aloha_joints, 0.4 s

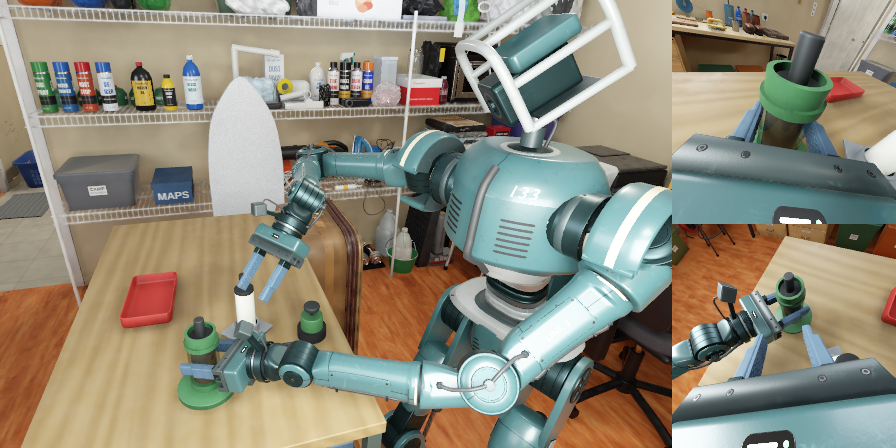R joints 69 69 -71 129 -129 63 48, 485 -225 178, 67 19 -71, 30 -95 3, 50. L joints 48 -11 -61 49 -138 7 -6, 607 -225 72, 62 -76 -20, -78 -63 0, 55. Torso joints 432. Base. Camera 745 405 628, -53 -74 -42, -82 57 2
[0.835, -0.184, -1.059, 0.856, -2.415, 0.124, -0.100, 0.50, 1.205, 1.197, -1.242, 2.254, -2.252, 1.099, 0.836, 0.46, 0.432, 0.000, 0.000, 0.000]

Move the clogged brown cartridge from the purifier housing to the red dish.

[0.840, -0.185, -1.068, 0.842, -2.405, 0.122, -0.097, 0.41, 1.148, 1.092, -1.214, 2.120, -2.472, 1.010, 0.963, 0.46, 0.432, 0.000, 0.000, 0.000]
